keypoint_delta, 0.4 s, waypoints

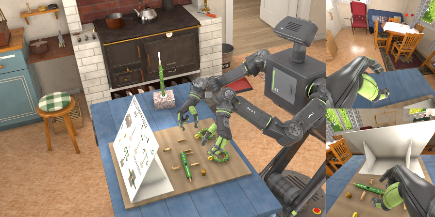R 25 1047 1405, 14 70 -70, -98 -2 -21, 29, tips 15 16 124, 16 77 125, 7 43 75, -10 40 66, -21 39 60. L 86 949 1130, -64 73 -24, -37 -2 93, 46, tips 15 -16 125, 24 -78 126, 6 -78 125, -10 -40 66, -21 -39 59. Base. Camera 1199, -5 55 83, 100 9 0

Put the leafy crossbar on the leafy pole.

R475555377493536542484538545t500499500i500500500m500500500r500500500l500500500 L501500499497500505501500497t500500500r500500500l500500500 B500500500
